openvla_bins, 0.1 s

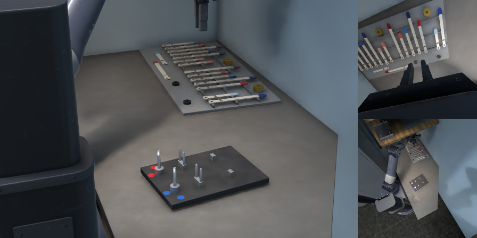R 57 -242 1528, 1 90 43, 27 41 -87, 22. Base. Camera 1402, -1 -90 -43

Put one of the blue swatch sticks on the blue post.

128 128 128 128 128 128 50 128 128 128
